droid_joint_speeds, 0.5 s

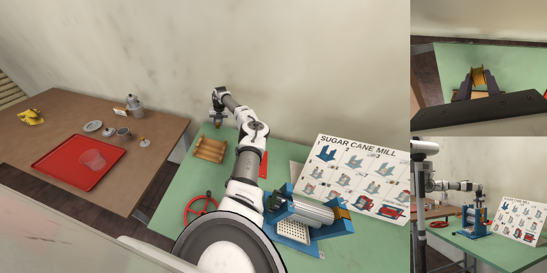R joints 10 86 -94 47 -91 84 -158, 907 161 67, 1 -1 -100, 27 -96 1, 29. Torso joints 679. Base. Camera 246 26 670, 64 22 -73, 32 -95 0

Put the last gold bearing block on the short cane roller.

[0.80, 0.15, 0.12, 1.23, 0.04, 0.18, 0.56, 1.00, 0.002, 0.000, 0.000, 0.000]
